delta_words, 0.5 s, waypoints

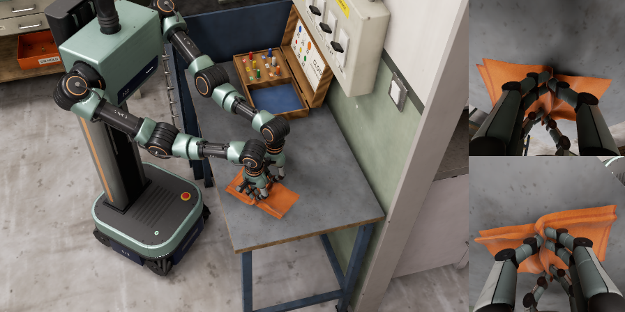R 29 1442 1053, 3 100 7, -74 -2 67, 0, tips 0 -12 146, 12 4 146, -12 3 147. L 83 1441 1123, -5 100 -5, 85 2 -52, 0, tips 0 11 145, 12 -3 146, -12 -3 147. Base. Camera 2267, -2 76 65, 100 3 0

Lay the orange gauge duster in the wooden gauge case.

R right 12 up 133 near 1 ccw 1 tipright 12 open 1t500515493i500490496m500488494 L right 11 up 131 away 3 tipnear 11 tipright 1 open 1t500487494i500509495m500512494 B500500500
